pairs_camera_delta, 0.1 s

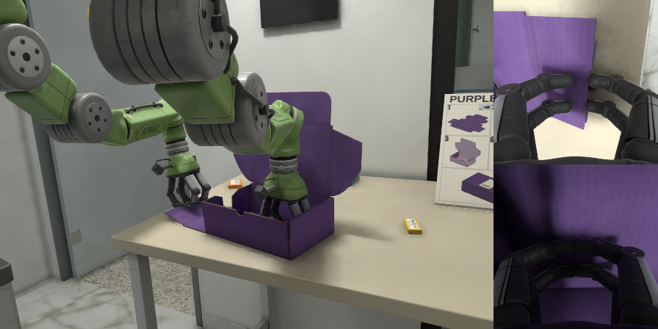R 88 158 880, 6 97 23, -76 -11 64, 0, tips 18 -8 127, 18 3 127, -18 5 128, -18 -6 127. L -146 116 1066, 23 97 7, -72 12 69, 15, tips 19 20 130, 18 -11 127, -18 -12 127, -18 20 130. Base. Camera 352, -6 -97 -22

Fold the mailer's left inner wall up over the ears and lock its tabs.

R: position x=-1 y=+17 z=-1 rotation rx=-0.7 ry=-0.1 rz=+0.3 thumb thumb_x=+0 thumb_y=+12 thumb_z=-6 index index_x=+0 index_y=-19 index_z=-13 middle middle_x=+0 middle_y=-20 middle_z=-14 ring ring_x=+0 ring_y=+21 ring_z=-13 | L: position x=+7 y=-9 z=-9 rotation rx=-1.6 ry=-0.1 rz=+0.6 grip=-14 thumb thumb_x=+0 thumb_y=-9 thumb_z=-3 index index_x=+0 index_y=+3 index_z=-1 middle middle_x=+0 middle_y=+4 middle_z=-1 ring ring_x=+0 ring_y=-12 ring_z=-4 | base forward=+0 left=+0 turn_left=+0.0
